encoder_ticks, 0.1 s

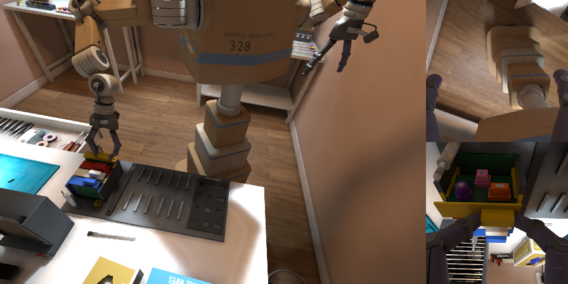R joints 103 135 -133 127 -34 -34 4, 158 -564 129, 40 -25 -88, 53 85 0, 32, tips 0 -24 145, 0 25 146. L joints 143 20 -103 119 -68 45 -78, 281 144 438, 0 0 -100, 0 -100 0, 126, tips 0 75 146, 0 -74 147. Torso joints 571. Base. Camera 682 -431 689, -61 33 -72, 38 92 11
3220,3587,530,3491,1662,1662,2094,32,0,-24,145,0,25,146,3672,2270,872,3401,1269,2562,1164,126,0,75,146,0,-74,147,571,0,0,2048

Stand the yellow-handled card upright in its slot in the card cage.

3247,3593,484,3467,1698,1659,2053,18,0,-9,140,0,2,138,3672,2270,872,3401,1269,2562,1164,126,0,75,146,0,-74,147,571,0,0,2048
